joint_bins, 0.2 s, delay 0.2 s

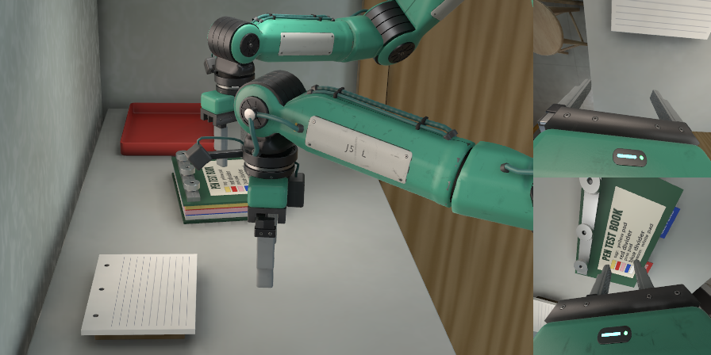R joints 40 11 -48 77 36 -98 91, 616 -66 92, -1 0 -100, -75 -66 0, 42. L joints 23 43 -29 99 48 -99 28, 540 358 122, 0 0 -100, 0 -100 0, 110. Torso joints 829. Base. Camera 509 1388 668, 3 -92 -39, -100 -4 3

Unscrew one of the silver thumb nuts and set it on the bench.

131 111 141 109 113 130 195 97 128 128 128 128 128 128 128 255 127 128 128 128
